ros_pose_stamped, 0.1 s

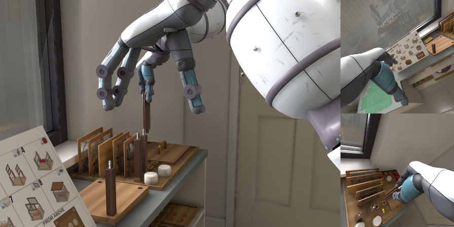R 746 -163 274, 2 -2 -100, 65 -76 2, 4, tips 21 40 153, 24 73 155, 9 55 79. L 460 546 410, 0 1 -100, -100 2 0, 119, tips 21 14 152, 30 -130 154, 6 -130 154. Base. Camera 230 1171 543, 30 -93 -23, -95 -31 0
right_pose: {position: {x: 0.7457, y: -0.1631, z: 0.2739}, orientation: {x: 0.938, y: 0.347, z: 0.006, w: 0.011}}
right_gripper: {position: 0.0043}
right_thumb: {thumb_x: 0.0208, thumb_y: 0.0396, thumb_z: 0.1530}
right_index: {index_x: 0.0239, index_y: 0.0734, index_z: 0.1547}
right_middle: {middle_x: 0.0090, middle_y: 0.0552, middle_z: 0.0792}
left_pose: {position: {x: 0.4595, y: 0.5460, z: 0.4103}, orientation: {x: -0.699, y: 0.715, z: 0.003, w: 0.002}}
left_gripper: {position: 0.1190}
left_thumb: {thumb_x: 0.0214, thumb_y: 0.0135, thumb_z: 0.1519}
left_index: {index_x: 0.0299, index_y: -0.1296, index_z: 0.1536}
left_middle: {middle_x: 0.0058, middle_y: -0.1301, middle_z: 0.1545}
base: {forward: 0.0000, left: 0.0000, turn_left: 0.000}

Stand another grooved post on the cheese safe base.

right_pose: {position: {x: 0.7566, y: -0.1379, z: 0.2916}, orientation: {x: 0.882, y: 0.470, z: 0.011, w: 0.007}}
right_gripper: {position: 0.0000}
right_thumb: {thumb_x: 0.0234, thumb_y: 0.0602, thumb_z: 0.1462}
right_index: {index_x: 0.0271, index_y: 0.0541, index_z: 0.1476}
right_middle: {middle_x: 0.0090, middle_y: 0.0552, middle_z: 0.0790}
left_pose: {position: {x: 0.4595, y: 0.5462, z: 0.4104}, orientation: {x: -0.699, y: 0.715, z: 0.003, w: 0.002}}
base: {forward: 0.0000, left: 0.0001, turn_left: 0.000}
